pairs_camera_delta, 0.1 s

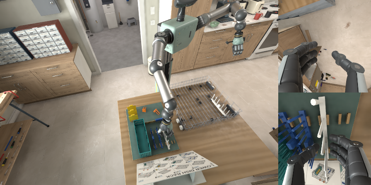R 202 325 964, 6 78 62, 98 -16 10, 24, tips 0 -22 145, 23 20 146, 0 20 146, -23 20 146. L 904 -373 1166, 26 79 55, 14 -60 79, 35, tips 0 27 145, 23 -26 146, 0 -26 146, -23 -26 147. Base. Camera 1014, -10 -66 -75

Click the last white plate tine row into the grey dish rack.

R: position x=+2 y=+8 z=+9 rotation rx=-0.2 ry=+0.0 rz=-0.1 grip=+1 thumb thumb_x=+0 thumb_y=+0 thumb_z=+0 index index_x=+0 index_y=+0 index_z=+0 middle middle_x=+0 middle_y=+0 middle_z=+0 ring ring_x=+0 ring_y=+0 ring_z=+0 | L: position x=+0 y=+0 z=+0 grip=+1 thumb thumb_x=+0 thumb_y=+0 thumb_z=+0 index index_x=+0 index_y=+0 index_z=+0 middle middle_x=+0 middle_y=+0 middle_z=+0 ring ring_x=+0 ring_y=+0 ring_z=+0 | base forward=+0 left=+0 turn_left=+0.0
